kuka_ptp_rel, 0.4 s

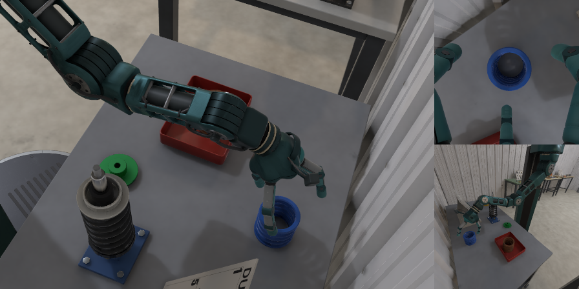R joints 70 42 64 23 -53 134, 325 -605 131, 4 -37 -93, -81 53 -25, 127, tips 0 -72 153, 62 36 152, -62 36 153. Torso joints 612. Base. Camera -132 -818 986, 43 38 -82, 73 -67 7

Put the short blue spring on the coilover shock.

PTP_REL {A1 0.02, A2 -0.30, A3 -6.70, A4 2.43, A5 6.38, A6 -3.74}
GRIP(102.8)
SET_thumb({thumb_x 0.0, thumb_y 13.8, thumb_z 0.1})
SET_index({index_x -11.3, index_y -6.5, index_z 0.0})
SET_middle({middle_x 9.6, middle_y -6.1, middle_z 0.7})
